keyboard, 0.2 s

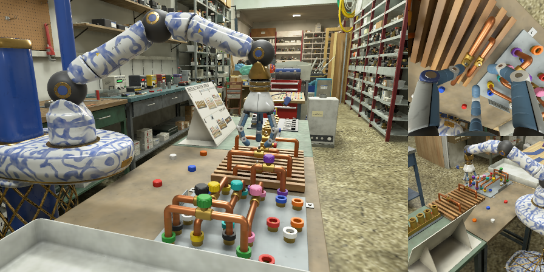R 159 224 827, 0 100 1, -27 1 -96, 49, tips 0 -33 146, 28 16 146, -28 16 146. Base. Camera 338, 0 24 97, 100 1 0

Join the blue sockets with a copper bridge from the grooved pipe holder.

> d4 f6 w7 e2
